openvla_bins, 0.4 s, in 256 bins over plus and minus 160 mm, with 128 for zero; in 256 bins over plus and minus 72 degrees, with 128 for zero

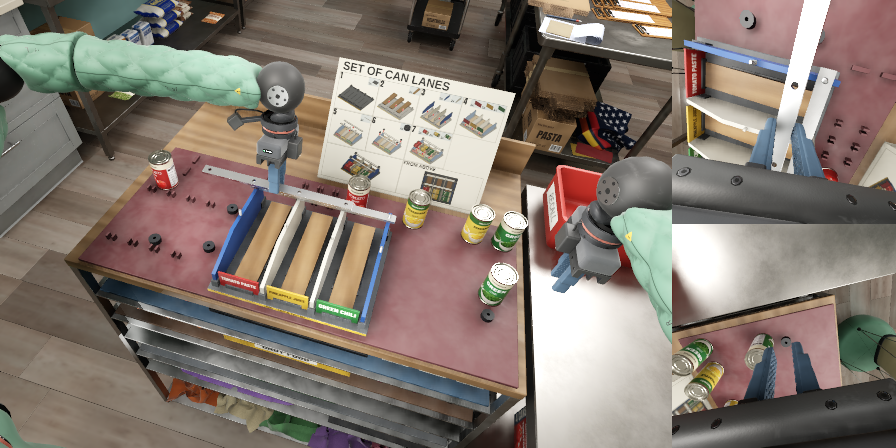R 380 93 703, -7 66 75, -27 71 -65, 20. L -125 -85 879, -12 77 63, 25 -59 77, 20. Camera 756, 7 -66 -75

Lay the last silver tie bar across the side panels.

128 128 128 128 128 128 46 176 169 93 117 125 129 1
